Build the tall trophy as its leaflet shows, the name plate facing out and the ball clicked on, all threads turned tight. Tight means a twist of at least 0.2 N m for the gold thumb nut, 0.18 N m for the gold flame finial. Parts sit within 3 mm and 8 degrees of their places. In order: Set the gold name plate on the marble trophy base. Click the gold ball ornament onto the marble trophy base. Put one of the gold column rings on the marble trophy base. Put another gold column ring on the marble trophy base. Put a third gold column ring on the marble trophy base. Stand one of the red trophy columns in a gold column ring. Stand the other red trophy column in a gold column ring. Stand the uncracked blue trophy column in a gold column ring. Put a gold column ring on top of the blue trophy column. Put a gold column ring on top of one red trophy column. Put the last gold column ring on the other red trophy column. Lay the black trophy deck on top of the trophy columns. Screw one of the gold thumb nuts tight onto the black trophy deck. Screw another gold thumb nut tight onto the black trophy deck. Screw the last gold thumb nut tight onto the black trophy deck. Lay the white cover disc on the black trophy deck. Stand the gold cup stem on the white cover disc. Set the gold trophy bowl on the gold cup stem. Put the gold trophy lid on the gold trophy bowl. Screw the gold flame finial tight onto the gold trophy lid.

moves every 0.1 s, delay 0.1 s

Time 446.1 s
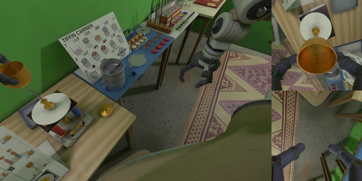C554 R558600334492600502409491540045t500469646i500531647e612524315 L414559310514599510439500579067t500543646i500459647e403489245

L499499498
Lt500494499i500509499
L500502498t500493499i500511499
L501506497
L501508497501500500500t500494500i500509499
L500506498t500495500i500508499
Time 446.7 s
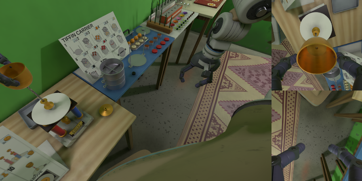C554 R558600334492600502409491540045t500469646i500531647e612524315 L414561310513599510438500579067t500542646i500459647e401491245

L500504498
L500504498i500507499
L500503498
L499503498i500508499
L499502498
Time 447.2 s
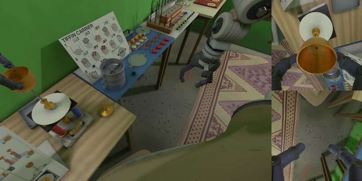C554 R558600334492600502409491540045t500469646i500531647e612524315 L414564310513598511438500579067t500543646i500458646e400492245

hold
L500499498
hold
hold
hold
